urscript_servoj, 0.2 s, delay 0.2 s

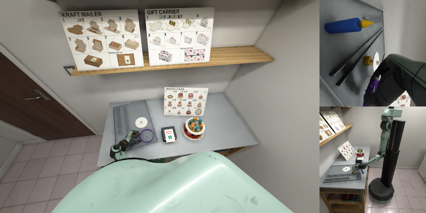R joints -4 -2 84 -58 -72 27, 481 -168 840, -32 -67 -67, 90 -43 0, 24, tips 20 26 148, 20 85 150, 8 53 83, -13 49 74. Torso joints 788. Base. Head -43 52. Camera 86 -51 1761, 45 -42 -79, -68 -73 0
servoj([-0.0735, -0.0292, 1.4594, -1.0177, -1.2610, 0.4734])
rq_move(201)
set_thumb([0.020, 0.026, 0.148])
set_index([0.020, 0.085, 0.150])
set_middle([0.008, 0.053, 0.083])
set_ring([-0.013, 0.049, 0.074])
set_torso([0.788])
set_base([0.000, 0.000, 0.0000])
set_head([-0.7488, 0.9064])

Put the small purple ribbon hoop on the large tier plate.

servoj([0.1366, -0.1324, 1.7319, -0.8990, -1.0716, 0.1082])
rq_move(234)
set_thumb([0.021, 0.045, 0.144])
set_index([0.023, 0.067, 0.146])
set_middle([0.008, 0.053, 0.078])
set_ring([-0.013, 0.050, 0.070])
set_base([0.000, 0.000, -0.0004])
